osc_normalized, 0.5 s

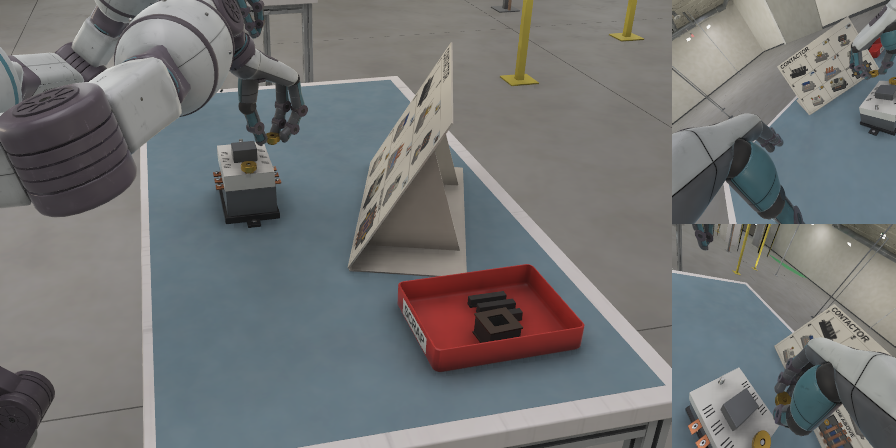R 650 268 157, 0 1 -100, 70 71 1, 18, tips 21 37 153, 34 73 154, 9 77 154. L 465 627 241, 0 0 -100, -100 0 0, 119, tips 21 14 152, 30 -130 154, 6 -130 154. Base. Camera 949 -972 676, -13 86 -49, 99 15 0

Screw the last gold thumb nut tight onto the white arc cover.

[-0.405, 0.378, -0.015, -0.007, -0.005, 0.102, 0.95, 0.000, 0.000, 0.000, 0.000, 0.000, 0.000, 0.000, 0.000, 0.000, 0.000, 0.000, 0.000, 0.000, 0.000, 0.000, -1.00, 0.000, 0.000, 0.000, 0.000, 0.000, 0.000, 0.000, 0.000, 0.000, 0.000, 0.000, 0.000]
